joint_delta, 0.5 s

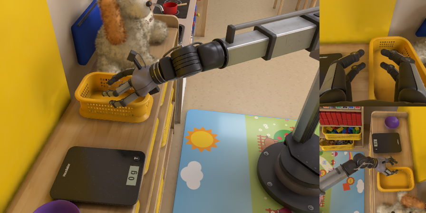R joints 11 145 123 -44 -44 143, 933 -298 852, 61 -61 -50, -71 -70 0, 37, tips 18 -27 147, 18 27 146, -18 27 146, -18 -27 146. Torso joints 646. Camera 1237 354 1397, -45 -61 -65, -81 59 0

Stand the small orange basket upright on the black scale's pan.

R511512512594458425494t500503499i500496499m500496499r500504499 T499
